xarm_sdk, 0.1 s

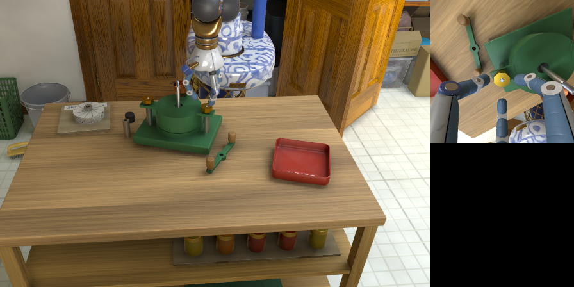R 547 -99 154, 0 0 -100, -93 -36 0, 46, tips 0 -31 147, 27 16 147, -27 16 146. Base. Camera 1601 -176 761, -80 8 -59, 8 100 2
arm.set_servo_cartesian([546.8, -99.0, 153.8, -179.9, 0.2, -68.8])
arm.set_gripper_position(275)
arm.move_thumb(0.0, -30.8, 146.8)
arm.move_index(26.8, 15.7, 147.0)
arm.move_middle(-26.9, 15.5, 146.4)
base.move(0.0, 0.0, 0.0)

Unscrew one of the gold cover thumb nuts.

arm.set_servo_cartesian([546.5, -98.8, 151.3, -179.9, 0.2, -67.2])
arm.set_gripper_position(276)
arm.move_thumb(0.0, -30.7, 147.1)
arm.move_index(26.9, 15.8, 146.9)
arm.move_middle(-27.1, 15.2, 146.2)
base.move(0.1, -0.1, 0.0)
